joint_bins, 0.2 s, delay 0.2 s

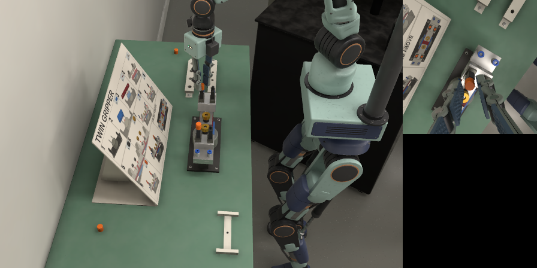R joints -30 13 -28 119 8 49 41, 423 33 192, 0 0 -100, -70 -72 0, 24. Torso joints 418. Base. Camera 360 1154 1144, 4 -69 -73, -100 -7 1

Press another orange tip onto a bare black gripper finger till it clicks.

138 128 124 119 128 137 115 44 128 128 128 128
